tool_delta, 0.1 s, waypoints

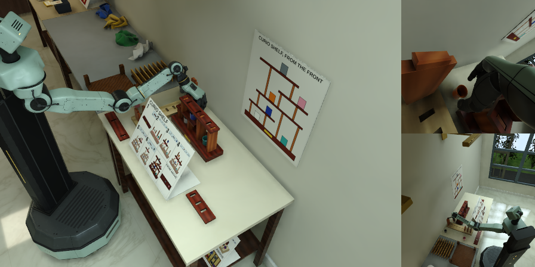R 20 1257 1445, 0 100 0, 90 0 -43, 42, tips 20 14 149, 20 98 150, 8 52 90, -14 48 80. Base. Camera 2111, 3 72 70, 100 -4 0

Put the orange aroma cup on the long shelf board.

R501500529500500499488t500509500i500492500m500500501r500500501 B501500500
